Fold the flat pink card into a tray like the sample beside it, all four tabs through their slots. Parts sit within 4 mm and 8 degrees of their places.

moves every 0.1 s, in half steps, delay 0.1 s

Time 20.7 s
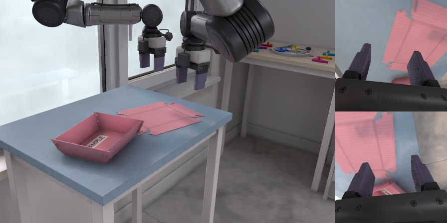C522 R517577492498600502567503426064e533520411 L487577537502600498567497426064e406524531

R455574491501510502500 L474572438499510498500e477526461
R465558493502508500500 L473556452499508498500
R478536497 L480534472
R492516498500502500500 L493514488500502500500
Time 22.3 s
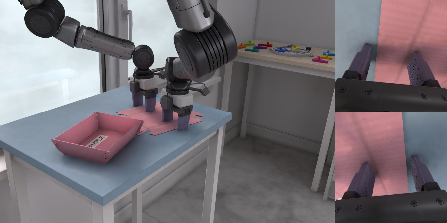C522 R508607490498600503561504421064e518530414 L482607524503600497562496421064e406530517

hold
R494504507 L506504493
R490502514503500503500 L510504486500502500500
R487502518 L512504484500502500500
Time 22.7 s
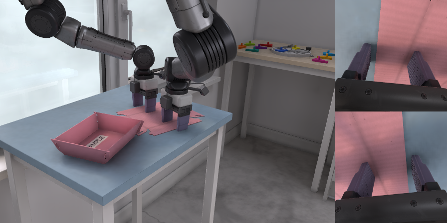C522 R508607490498600502561503421065e518530414 L482607524502600498562497421065e406530517

R487500518 L507506489
L499506496500500500500
R489498512
R489492512
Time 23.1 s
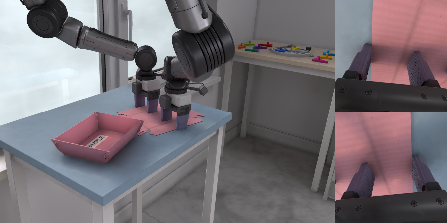C522 R507607491498600502561503420066e517530415 L484607522502600498561498421064e408530516

R489486512e508496500
R489480512
R489474512
R486470515
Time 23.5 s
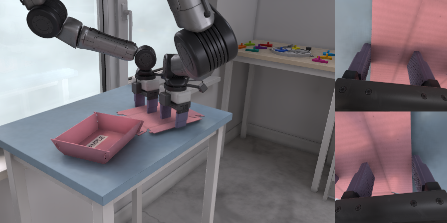C522 R507604492498600503561503421066e518529415 L484607523501600498561498421064e407530516

R488474514
R500496498
R513520481
R519534472500500500500
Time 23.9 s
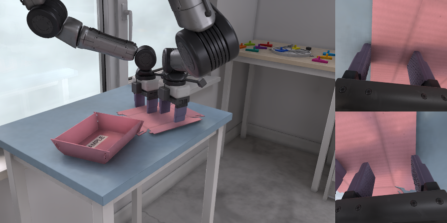C522 R506602493497600504561505421064e519529415 L484607522502600498561497421064e408530516

R510530484
R495516505 L499506496
R485502519502500500500
R485486519511500507500
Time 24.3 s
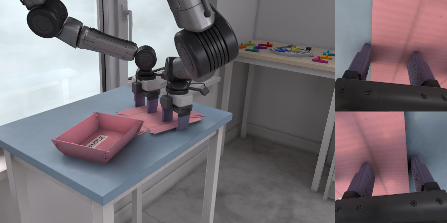C522 R507607491497600504561505421064e518530414 L484607522501600498561498421064e408530516

R491470512519500515500
R488460516526500521500
R485460519528500521460
R480466524524500518460
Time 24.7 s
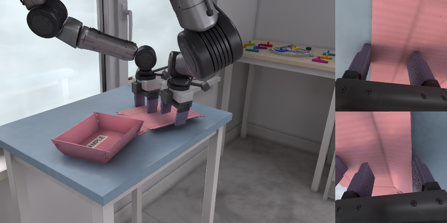C522 R506601493487598516559520422066e519529410 L484607522501600498561498421064e408530516

R479474528519500513460
R480484524513500507460
R484494517505500503468
R484500515
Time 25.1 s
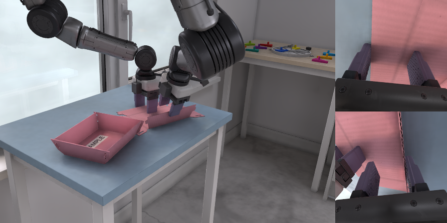C522 R503597498480594527558533425037e520529408 L484607522501600498561498421064e408530516

R484504517
R484512517
R486520517
R486526517
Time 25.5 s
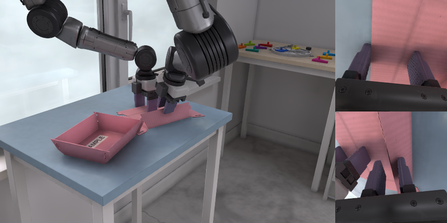C522 R500598501480594527558533425023e518530410 L484607522501600498561498421064e408530516

R488526514
R492516506
R499504498
R507488487e517494490
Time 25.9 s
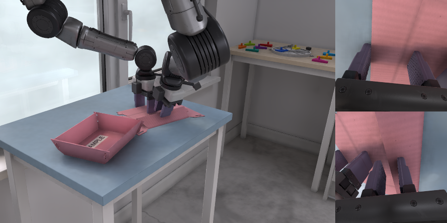C522 R498602504480594527558533425023e515531414 L484607522501600498561498421064e408530516

R516476477
R525480467
R526496463498500500500
R521520472488500491500
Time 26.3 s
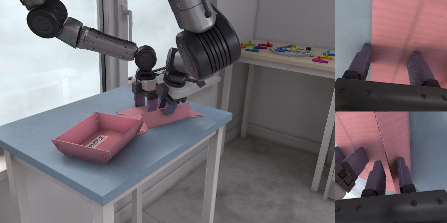C522 R501599499480594527558533425023e519529410 L484607522502600498561498421064e408530516

R512538484476500482500
R498544501469500476500
R491538510471500476500
R491520510481500485500
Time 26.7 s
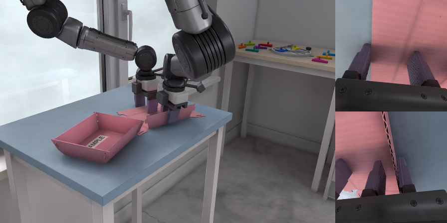C522 R503606497493599510561512421023e517530415 L484607522502600498561498421064e408530516

hold
R495504503
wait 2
R497504503 L499504496497500497500
L501502496495500497500
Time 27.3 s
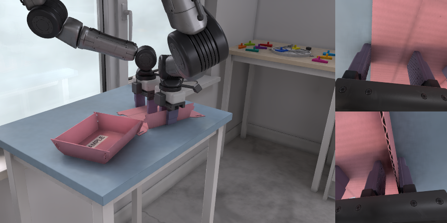C522 R503607497497600504561504421024e515531420 L484607522501600498561498421064e408530516

R498504501 L504502493
L507502489
hold
L507498489
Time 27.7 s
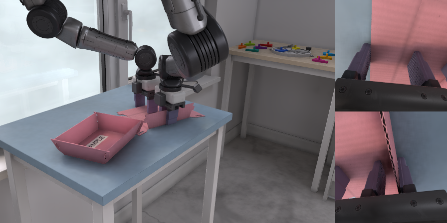C522 R503607497497600504561505421024e515531420 L484607522502600497561496421066e408530516

L507494489
L507488489
L507480487
L508476485
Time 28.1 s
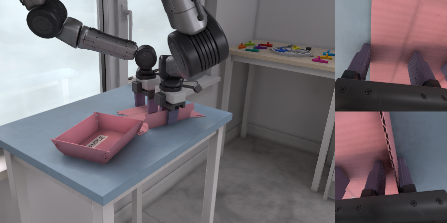C522 R503607497497600504561505421024e515531420 L484606522502600497561496421066e407531516

L510472484
L510474484
L498496500
L484522517
